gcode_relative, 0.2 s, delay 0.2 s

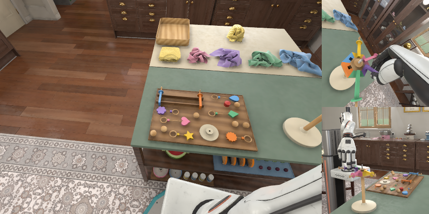R 531 -483 1065, -3 -5 -100, 66 -75 2, 5, tips 20 52 176, 33 79 177, 8 79 178, -14 61 79, -31 59 72. Base. Camera 14 173 1514, 60 15 -79, 25 -97 0

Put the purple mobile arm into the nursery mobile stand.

G91 G1 X0.3 Y-0.1 Z-0.2 A0.0 B0.0 C0.0 S0.0
